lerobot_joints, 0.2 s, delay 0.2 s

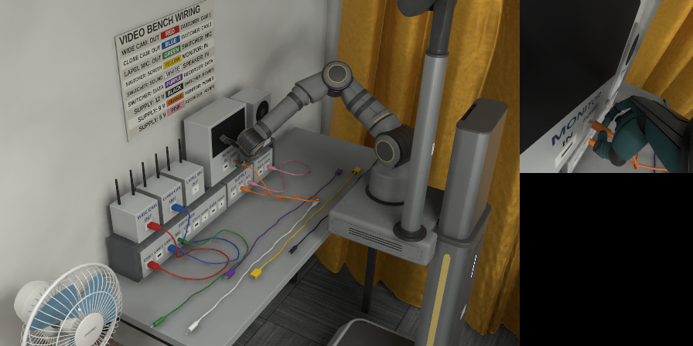R joints 16 53 61 101 88 -87 -7, 525 107 154, 47 3 -88, 5 -100 0, 2, tips 15 28 90, 17 48 93, 5 38 53. Torso joints 590. Base. Camera -453 1535 1174, 46 -72 -52, -84 -54 0
{"j1.pos": 16.4, "j2.pos": 53.5, "j3.pos": 60.6, "j4.pos": 101.3, "j5.pos": 88.1, "j6.pos": -87.2, "j7.pos": -7.2, "grip.pos": 2, "thumb_x.pos": 14.9, "thumb_y.pos": 28.2, "thumb_z.pos": 90.2, "index_x.pos": 17.4, "index_y.pos": 47.6, "index_z.pos": 92.7, "middle_x.pos": 5.4, "middle_y.pos": 37.7, "middle_z.pos": 52.7, "t1.pos": 589.7, "forward.pos": 0.0, "left.pos": 0.0, "turn_left.pos": 0.0}

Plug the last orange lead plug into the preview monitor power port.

{"j1.pos": 16.5, "j2.pos": 53.4, "j3.pos": 60.7, "j4.pos": 101.2, "j5.pos": 87.6, "j6.pos": -86.7, "j7.pos": -7.3, "grip.pos": 0, "thumb_x.pos": 16.9, "thumb_y.pos": 43.2, "thumb_z.pos": 82.2, "index_x.pos": 18.9, "index_y.pos": 31.7, "index_z.pos": 81.8, "middle_x.pos": 5.4, "middle_y.pos": 37.7, "middle_z.pos": 52.6, "t1.pos": 589.8, "forward.pos": 0.0, "left.pos": 0.0, "turn_left.pos": 0.0}
